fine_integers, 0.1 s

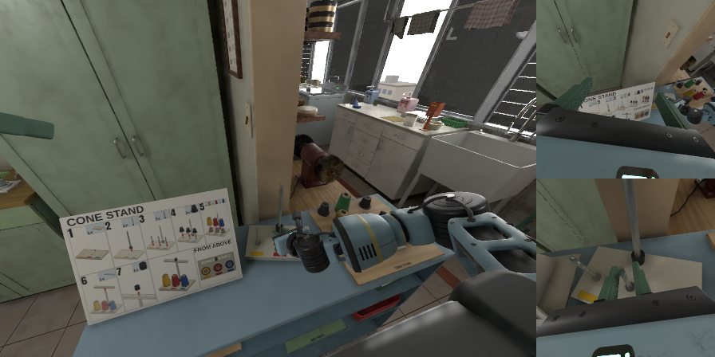R 519 -190 72, 82 12 -56, 14 -99 0, 24. L 437 233 531, 78 -34 -53, -43 -90 -5, 110. Base. Head -17 34. Camera 123 -26 602, 79 -24 -56, -29 -96 0
51858,-19024,7168,-27080,-1870,-14451,2392,43657,23348,53138,25363,-6109,14305,11000,0,0,0,-2991,5997

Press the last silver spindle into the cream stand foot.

51798,-18951,7095,-27084,-1874,-14435,2392,43678,23346,53095,25365,-6109,14296,11000,-5,0,-3,-2972,5998
